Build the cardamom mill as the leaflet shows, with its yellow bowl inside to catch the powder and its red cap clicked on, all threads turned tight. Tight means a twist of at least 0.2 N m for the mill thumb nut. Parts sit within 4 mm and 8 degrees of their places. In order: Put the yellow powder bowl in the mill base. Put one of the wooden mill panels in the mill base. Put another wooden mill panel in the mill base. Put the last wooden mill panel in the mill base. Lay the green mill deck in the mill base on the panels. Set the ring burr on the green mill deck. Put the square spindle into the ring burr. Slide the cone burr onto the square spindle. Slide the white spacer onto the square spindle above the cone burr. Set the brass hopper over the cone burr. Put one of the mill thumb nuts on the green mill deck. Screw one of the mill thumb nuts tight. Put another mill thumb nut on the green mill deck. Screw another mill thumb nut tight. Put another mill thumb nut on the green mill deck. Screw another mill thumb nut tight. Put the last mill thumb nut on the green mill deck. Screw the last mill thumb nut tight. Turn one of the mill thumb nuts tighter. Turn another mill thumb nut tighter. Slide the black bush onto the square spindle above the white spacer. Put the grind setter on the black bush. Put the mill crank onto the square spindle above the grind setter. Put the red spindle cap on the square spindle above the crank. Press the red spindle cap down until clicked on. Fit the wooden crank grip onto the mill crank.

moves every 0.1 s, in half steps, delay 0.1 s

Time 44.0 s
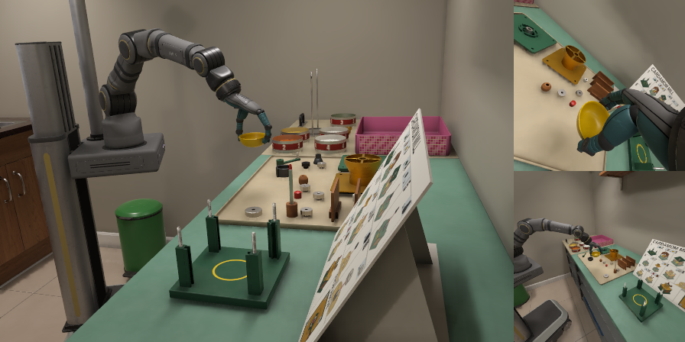C517 R495559523500600500586500449061t513503605i520577605m505576605e414501585

B521462470
B524454464
B527448459
B530443456
B532440453
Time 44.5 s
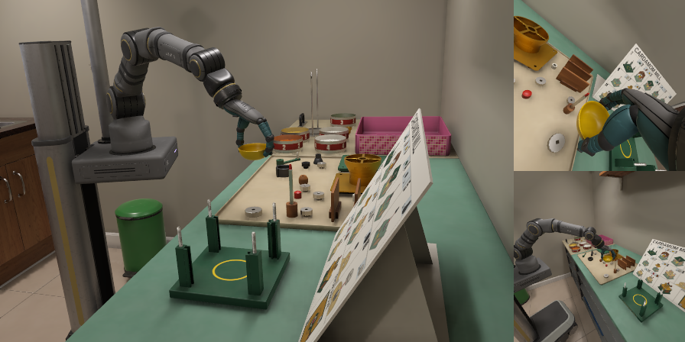C517 R495559488500600500580500440061t513503605i520577605m505576605e422501560

B532439452
B531440453
B529443455
B527447459
B525453463
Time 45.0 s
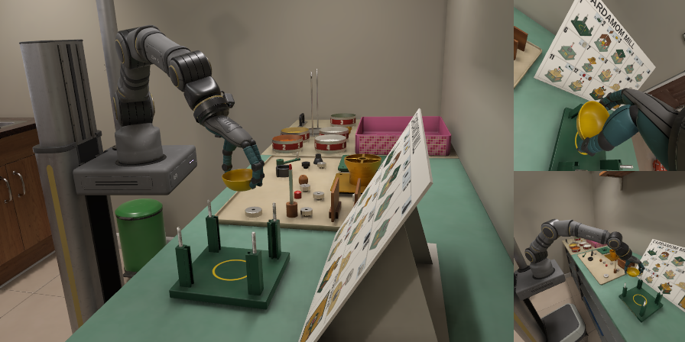C517 R490559443500600500569500428061t513503605i520577605m505576605e429501522

B521461469
B516471476
B511480484
B506490492
hold
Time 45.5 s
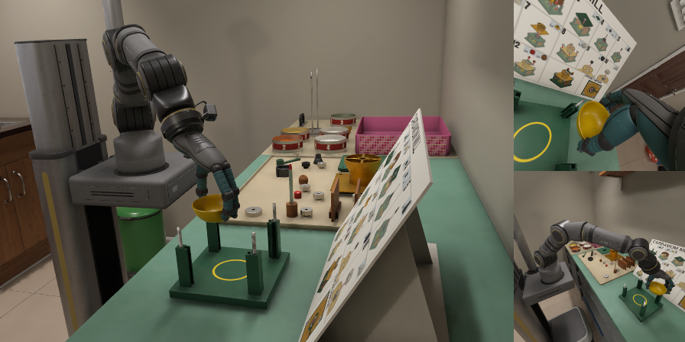C517 R481559409500600500560500420061t513503605i520577605m505576605e430501499

hold
hold
R500500500
hold
hold
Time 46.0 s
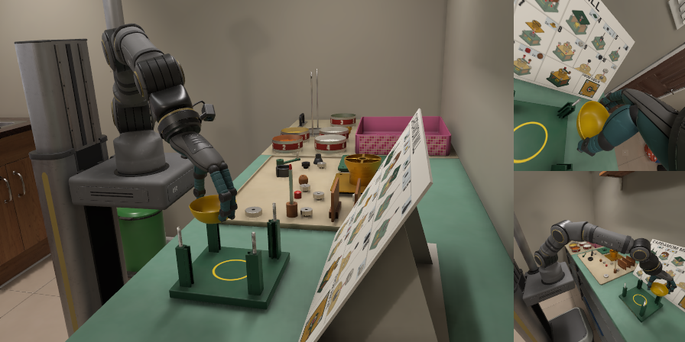C517 R481559408500600500560500420061t513503605i520577605m505576605e430501498

R504494512500498500500
R507490523500496500500
R512494541500492500500
R513502552500490500500
R515508557500488500500
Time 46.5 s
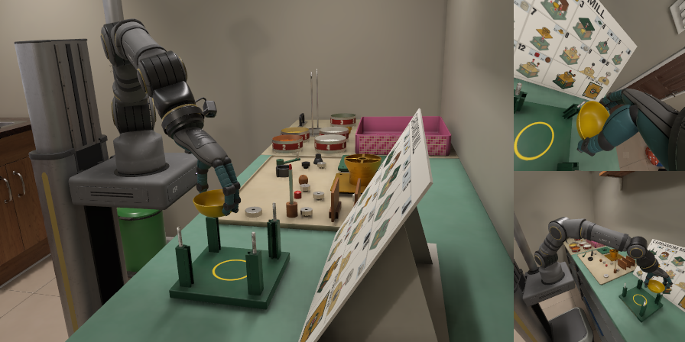C517 R482558413500600500563500422061t513503605i520577605m505576605e430498500

R515510557500488500500
R513516549500490500500
R512518537500492500500
R507514519
hold
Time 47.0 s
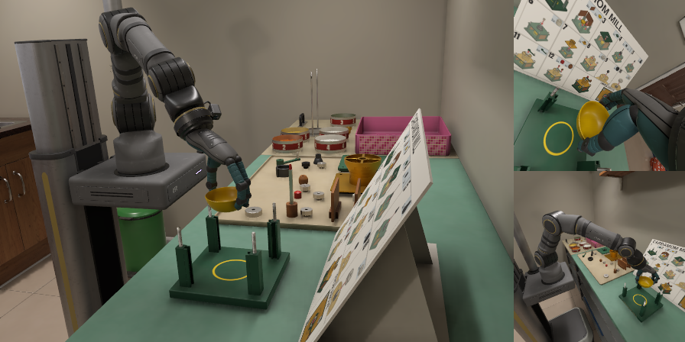C517 R485562424501600499569499427061t513503605i520577605m505576605e428492506

hold
hold
R499512503502498504500
R499528503501498506500
R499554503
R499574503
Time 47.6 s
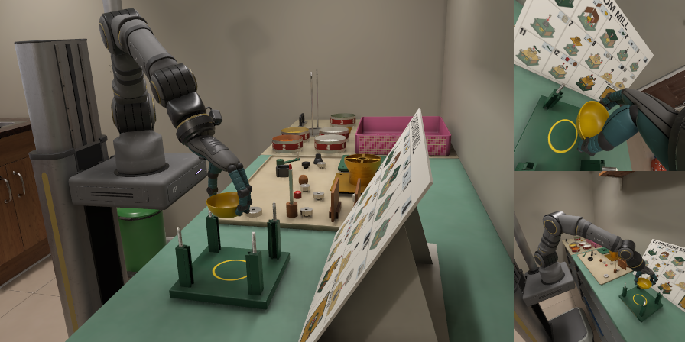C517 R485565424498600500570501428061t513503605i520577605m505576605e428493506

R498588501501502502500
R498592501
R500582500
R500566500
R500542500
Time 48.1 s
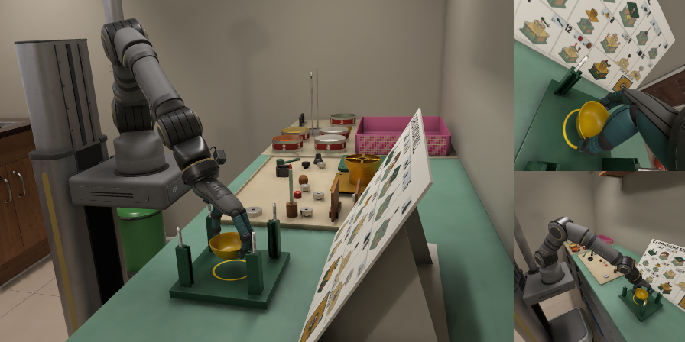C517 R484583425497600501569502428061t513503605i520577605m505576605e430498500

R501526502
hold
hold
R500500500
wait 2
Rt501505500i500497500m500496500
Rt500501500i500499500m500499500
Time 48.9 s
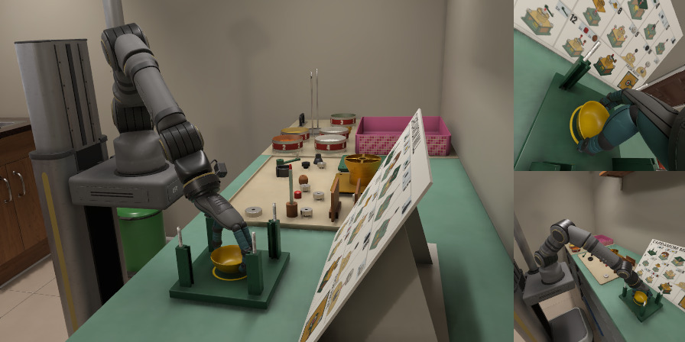C517 R484589425497600500569502428061t513503605i520577605m505576605e430501498

Rt500499500i500501500m500501500
Rt500499500i500502500m500502500
Rt500498500i500503500m500503500
Rt500498500i500503500m500503500
Rt500492500i500507500m500507500
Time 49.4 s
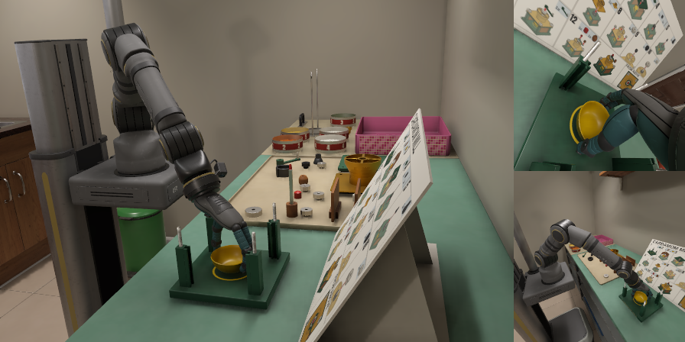C517 R484589425497600500569502428065t513501605i520579605m505579605e430501498

Rt500493500
hold
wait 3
Rt499505500i500494500m500495500
hold
Rt500505500i500495500m500495500
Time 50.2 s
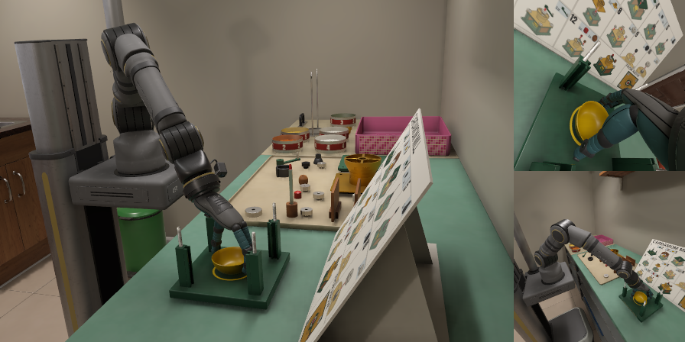C517 R484589425497600500569502428074t513496605i520582605m505583605e430501498

Rt500504500i500495500m500495500
Rt500504500i500495500m500495500
Rt500504500i500495500m500495500
Rt500499500i500501500m500495500
Rt500501500i500499500m500499500
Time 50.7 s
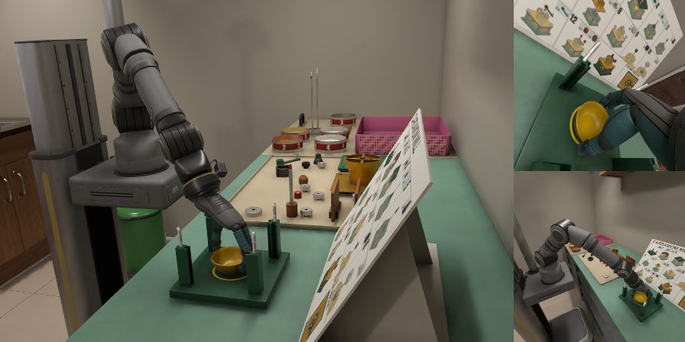C517 R484589425497600500569502428064t513500604i520576605m505576605e430501498

Rt500507501i500497500m500498500
Rt500513501i499494501m500497500
Rt500515501i499493501m500495500
hold
Rt501512500m500494499
